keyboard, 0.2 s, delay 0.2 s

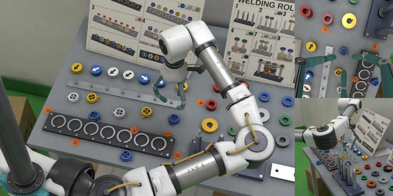R 31 1339 887, 0 100 0, -56 0 -83, 46, tips 0 -29 199, 26 15 200, -25 14 200. Base. Camera 1468, -4 83 56, 100 4 0

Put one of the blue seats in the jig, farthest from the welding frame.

> f27 w1
